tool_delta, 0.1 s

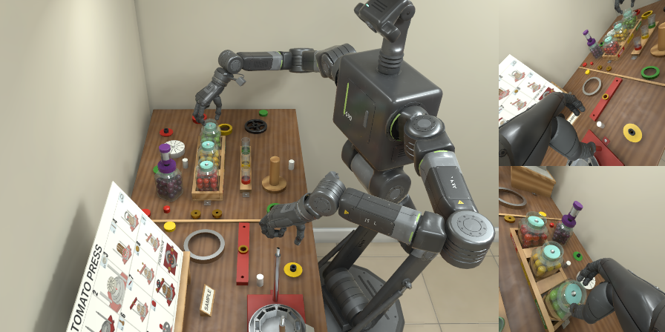R -142 1044 1560, 1 100 -2, -85 0 -53, 42, tips 15 18 125, 24 75 126, 6 74 125, -10 43 56, -22 42 51. L 92 984 924, 0 100 0, 91 0 -42, 60, tips 15 -9 124, 24 -85 125, 6 -85 125, -10 -40 66, -21 -39 59. Base. Camera 1191, 0 63 78, 100 0 0

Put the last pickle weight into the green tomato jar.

R500500500500500500508t500496500i500504500m500504500r500498504l500499504 L500500500500500500499t500500500i500499500m500500500r500500500l501500500 B500500500
